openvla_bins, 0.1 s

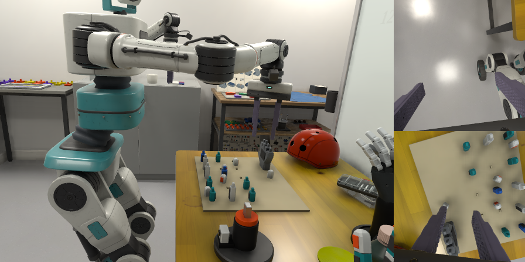R 214 9 899, -6 95 29, -94 -15 30, 46. L -126 -250 1334, -5 95 29, 5 30 -95, 128. Base. Camera 432, 5 -96 -29

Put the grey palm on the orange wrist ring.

136 126 148 129 111 123 92 128 128 128 128 128 128 255 128 128 128
